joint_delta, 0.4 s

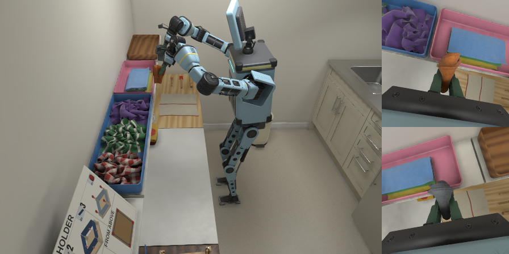R joints 114 29 -71 82 77 -101 51, 556 -173 568, 48 1 -87, -1 -100 -1, 19. L joints 115 25 -74 81 78 -100 53, 556 140 565, 49 0 -87, -1 -100 0, 16. Torso joints 519. Base. Camera 461 1670 1348, -5 -78 -62, -100 5 2

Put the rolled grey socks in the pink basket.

R500438488371475526433498 L499443490373476524429498 B500500500
